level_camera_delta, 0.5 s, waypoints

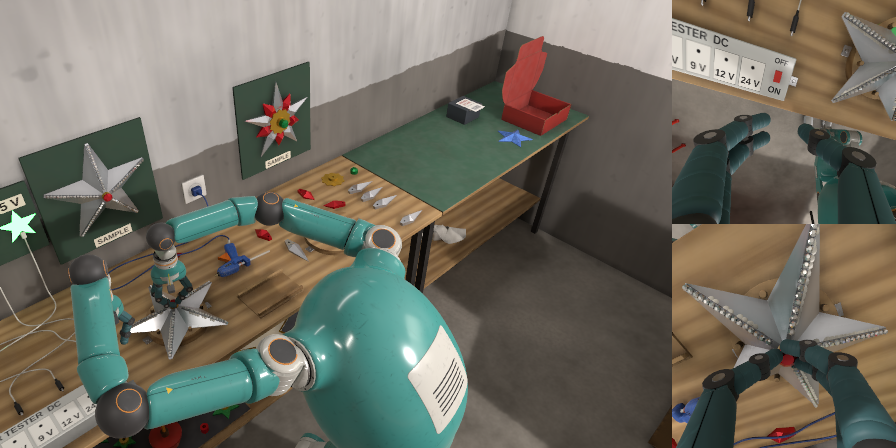R -428 1129 1064, -2 100 0, -92 -2 -38, 4, tips 0 -10 142, 12 4 142, -12 19 145. L -488 1014 813, 0 100 0, 54 0 84, 30, tips 0 24 146, 12 -23 147, -12 -23 147. Base. Camera 1223, 1 62 78, 100 -2 0

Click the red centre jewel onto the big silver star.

R499497501500500498508t500495500i500505501m500504500 L498501501500500500501t500500500i500500500m500500500 B500500500
